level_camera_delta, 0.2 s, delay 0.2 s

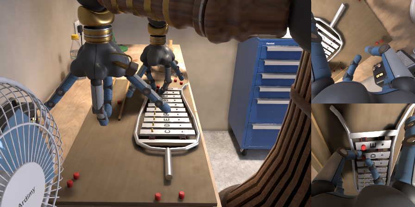R 8 435 1023, -1 100 0, 65 1 -76, 23, tips 0 -20 179, 136 0 165, 0 22 179, -137 0 165. L -120 320 589, 0 100 1, -2 1 -100, 23, tips 0 21 179, 146 0 157, 0 -21 179, -143 0 160. Base. Camera 499, 0 44 90, 100 0 0

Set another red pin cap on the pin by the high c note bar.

R500491500500500500501t500499500i509500493m500500500r492500493 L500500500500500500501t500500500i501500500m500500500r497500497 B500500500
